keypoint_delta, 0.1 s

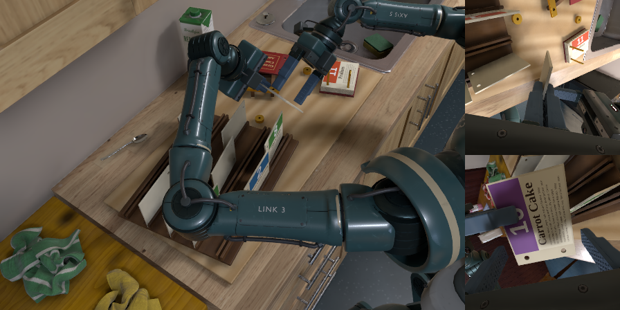R 70 672 747, -60 62 -51, 47 79 40, 101. L 12 658 758, 47 79 40, 61 -61 50, 2. Base. Camera 878, -6 76 65, 100 8 0

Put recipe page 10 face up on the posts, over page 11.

R493507493499499501499499501 L500500500497503498502497502 B500500500
